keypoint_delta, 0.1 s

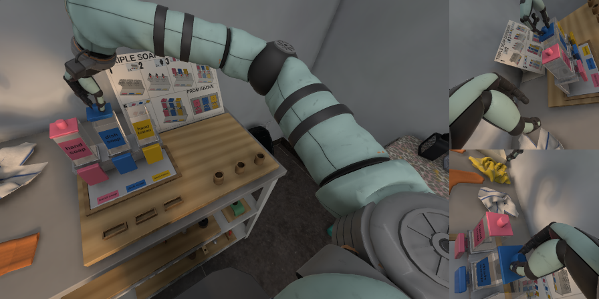R -275 253 347, 2 100 -1, -95 2 32, 5, tips 14 27 105, 13 53 105, 6 38 53. L -491 221 229, -1 100 1, -39 0 -92, 17, tips 13 -19 104, 13 -59 106, 6 -37 62. Base. Head -31 41. Camera 1369, 5 74 67, 100 -7 0

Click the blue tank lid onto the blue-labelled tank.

R492509504511498497522500492t501510497i501490497m500500500 L500500500501500504498500496t500500500i500500500m500500500
